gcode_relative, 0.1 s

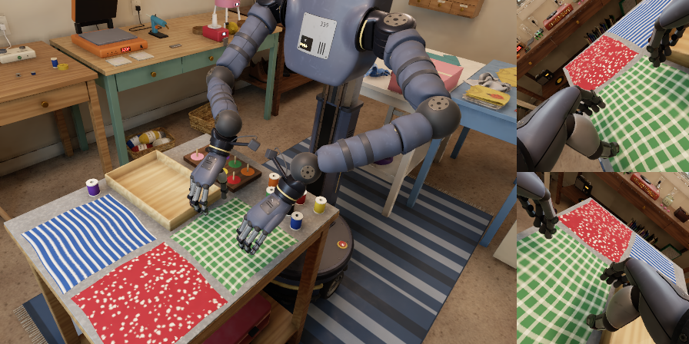R 602 82 849, -5 11 -99, 99 12 -4, 65, tips 15 7 125, 21 87 126, 4 87 125, -12 87 122, -27 89 109. L 604 245 850, -5 -12 -99, -99 15 4, 64, tips 15 -7 125, 21 -87 126, 4 -87 125, -12 -87 122, -28 -89 109. Base. Camera 1101 669 1525, -61 -53 -59, -69 72 7

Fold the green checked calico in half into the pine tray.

T1 G91 G1 X1.4 Y1.8 Z-2.9 A0.0 B0.0 C0.0 S64.9
T2 G91 G1 X0.8 Y-0.4 Z-2.7 A0.0 B0.0 C0.0 S64.7
